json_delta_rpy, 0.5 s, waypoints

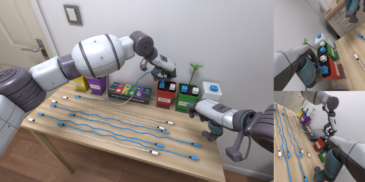R 675 -189 170, 24 0 -97, 78 59 19, 35, tips 23 20 140, 23 97 142, 9 55 93. L 912 -26 183, 27 3 -96, -33 94 -7, 0, tips 23 -47 133, 27 -74 135, 9 -56 78. Base. Camera 334 -27 578, 74 18 -65, 25 -97 2

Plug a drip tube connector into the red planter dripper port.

{"right": {"position": {"x": 1.3, "y": 0.0, "z": -1.3}, "rotation": {"roll": 0.0, "pitch": 0.1, "yaw": 0.0}, "thumb": {"thumb_x": -0.1, "thumb_y": -0.1, "thumb_z": 0.0}, "index": {"index_x": 0.1, "index_y": -0.1, "index_z": -0.5}, "middle": {"middle_x": 0.0, "middle_y": -0.4, "middle_z": -0.3}}, "left": {"position": {"x": 2.1, "y": 0.3, "z": -26.0}, "rotation": {"roll": 0.2, "pitch": 0.3, "yaw": 0.0}, "thumb": {"thumb_x": 4.4, "thumb_y": -22.2, "thumb_z": -12.8}, "index": {"index_x": 4.5, "index_y": 21.6, "index_z": -12.8}, "middle": {"middle_x": 0.0, "middle_y": 0.4, "middle_z": -0.4}}}
